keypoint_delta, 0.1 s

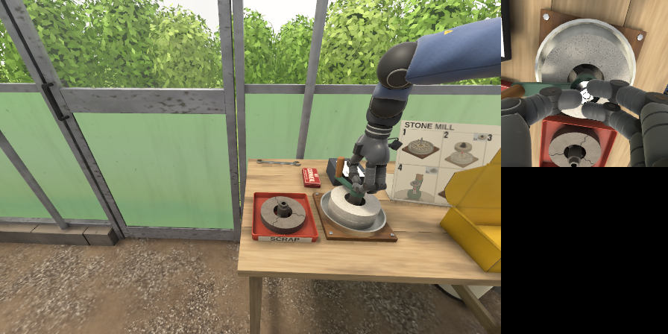R 340 403 511, 0 100 -1, 9 -1 -100, 1, tips 0 -14 159, 15 11 161, -15 7 159. Base. Head 7 32. Camera 1331, 0 54 84, 100 0 0

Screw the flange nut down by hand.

R502500500507501493493501504t500506497i500495496m500498498 B500500500
